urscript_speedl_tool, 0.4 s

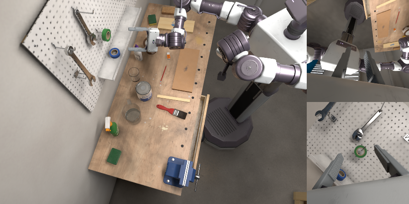R -169 822 681, -97 -23 -11, 14 -85 51, 90. L 265 724 455, 28 91 29, -68 -2 73, 37. Camera 2277, -6 92 38, 100 7 0

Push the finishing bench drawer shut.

speedl(in_tool([-0.001, 0.000, 0.000, 0.00, 0.00, 0.00]), a=5) # right
rq_move(35) # right
speedl(in_tool([0.146, 0.025, 0.150, -0.26, -0.49, -0.36]), a=5) # left
rq_move(255) # left
